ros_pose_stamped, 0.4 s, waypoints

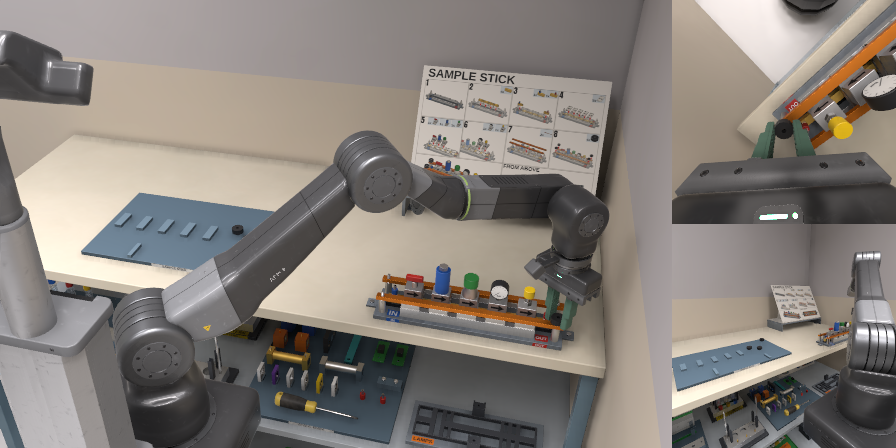R 398 -634 65, 0 0 -100, 63 78 0, 25. Base. Camera -699 -518 933, 81 23 -54, 26 -96 -1
pose: {position: {x: 0.3979, y: -0.6337, z: 0.0649}, orientation: {x: 0.332, y: 0.943, z: -0.001, w: 0.001}}
gripper: {position: 0.0247}
base: {forward: 0.0000, left: 0.0000, turn_left: 0.000}

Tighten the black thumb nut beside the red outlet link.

pose: {position: {x: 0.3974, y: -0.6331, z: 0.0649}, orientation: {x: 0.330, y: 0.944, z: -0.001, w: 0.000}}
gripper: {position: 0.0397}
